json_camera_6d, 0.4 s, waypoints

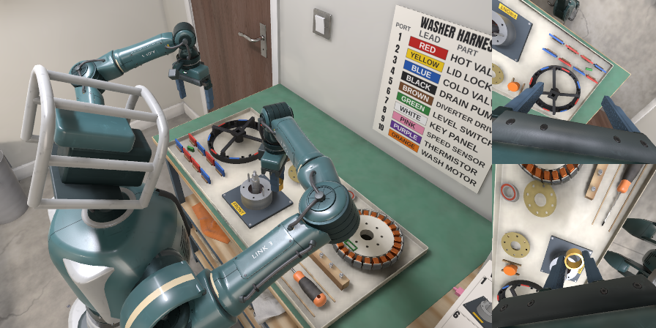R 83 47 1001, 7 74 67, -37 64 -67, 32. L -158 -205 1202, 7 74 67, -79 -37 49, 110. Base. Camera 878, -7 -74 -67
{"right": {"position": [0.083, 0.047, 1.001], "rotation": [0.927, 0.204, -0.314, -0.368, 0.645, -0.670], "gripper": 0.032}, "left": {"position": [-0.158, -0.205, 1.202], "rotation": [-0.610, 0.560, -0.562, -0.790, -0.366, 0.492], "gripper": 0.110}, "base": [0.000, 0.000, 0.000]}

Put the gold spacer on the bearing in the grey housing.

{"right": {"position": [0.031, 0.004, 1.061], "rotation": [0.927, 0.208, -0.311, -0.369, 0.645, -0.669], "gripper": 0.000}, "left": {"position": [-0.158, -0.205, 1.202], "rotation": [-0.611, 0.559, -0.560, -0.788, -0.366, 0.495], "gripper": 0.110}, "base": [0.000, 0.000, 0.000]}
